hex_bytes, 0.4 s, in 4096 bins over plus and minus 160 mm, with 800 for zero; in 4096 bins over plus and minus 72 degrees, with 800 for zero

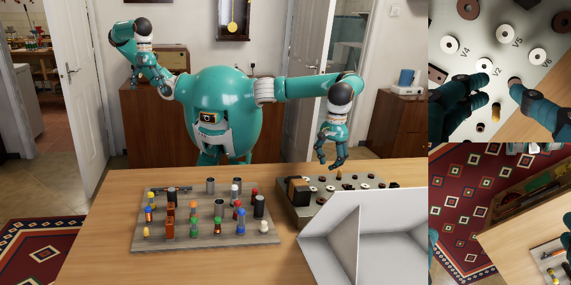R -273 296 1196, 0 100 0, 94 0 -34, 126, tips 0 -75 146, 12 74 147, -12 74 147. L 379 464 857, 1 100 1, -60 0 80, 21, tips 0 19 145, 12 -19 147, -12 -19 147. Base. Camera 610, 0 41 91, 100 0 0

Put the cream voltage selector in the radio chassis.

800800800800800800000800800800800800800800800800C677FA8057FF7F878ED6B800800800800800800800800800800800800
